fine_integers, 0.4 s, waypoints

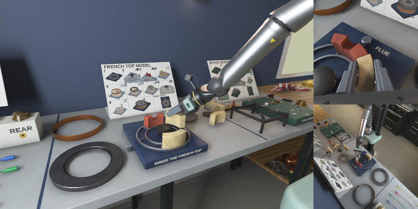R 537 331 957, 60 53 -60, 66 -75 0, 27. Base. Camera -44 668 1236, 85 -39 -34, -42 -91 1
53749,33145,95679,-23927,-8986,-11962,2700,0,0,0

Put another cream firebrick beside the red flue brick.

53903,33291,94735,-23930,-8980,-11955,1312,-1,0,0
